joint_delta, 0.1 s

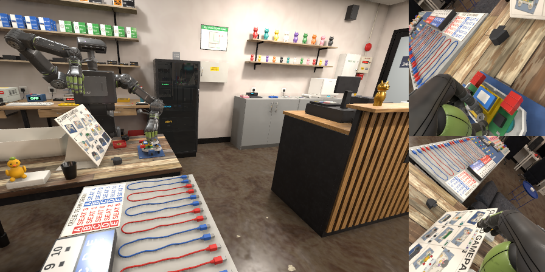R joints 142 24 -114 115 96 -69 87, 424 -44 1107, 0 0 -100, 100 0 0, 96, tips 15 -12 123, 21 106 124, 4 106 125, -13 107 122, -28 104 102. L joints 37 45 -30 84 60 -64 -11, 564 309 805, 0 0 -100, -89 45 0, 2, tips 15 -34 124, 16 -59 125, 7 -44 74, -10 -40 66, -21 -39 59. Torso joints 379. Base. Camera 1747 137 1244, -86 40 -32, 41 91 4

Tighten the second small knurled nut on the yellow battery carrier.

L500499500499499500501498t503468485i506530484m500500497r500500497l501500497 B500500500
